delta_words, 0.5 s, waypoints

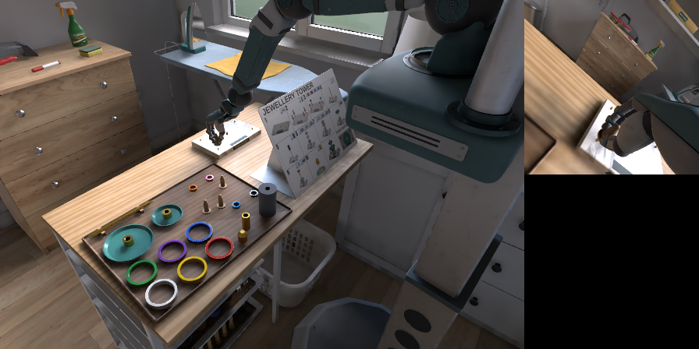R -164 648 1044, -1 100 0, -74 -1 68, 5, tips 15 37 123, 24 57 125, 6 57 125. Base. Camera 1534, 0 61 79, 100 0 0

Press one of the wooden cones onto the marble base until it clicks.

R right 2 down 28 tipaway 1 tipleft 1 close 5t502519493i497489496m500490495 B500500500
